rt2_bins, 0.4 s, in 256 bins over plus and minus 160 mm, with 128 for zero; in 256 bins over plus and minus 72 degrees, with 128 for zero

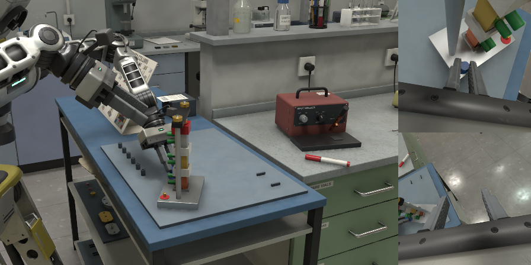R 459 -242 343, 77 13 -62, 17 -99 0, 58. L 466 128 65, 42 -48 -77, -74 -67 1, 14. Base. Camera 627 -1059 607, -6 94 -34, 100 7 0

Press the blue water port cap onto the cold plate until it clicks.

0 128 128 128 128 128 128 121 128 128 115 128 128 128 236 128 128 128
